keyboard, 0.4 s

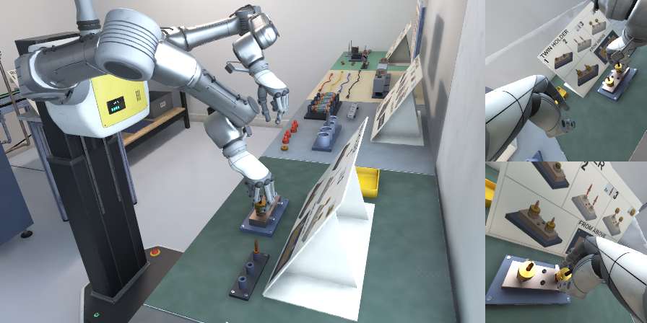R 10 521 796, -1 100 -1, 70 0 -71, 20, tips 16 32 134, 26 69 135, 6 69 135, -11 47 60. L 68 377 1055, 0 100 0, -72 0 69, 11, tips 15 -31 134, 16 -69 135, 7 -47 81, -10 -44 72. Base. Camera 589, -3 44 90, 100 7 0

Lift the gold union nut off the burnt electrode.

R> f1 s1 q41 x15 L> s1 x1
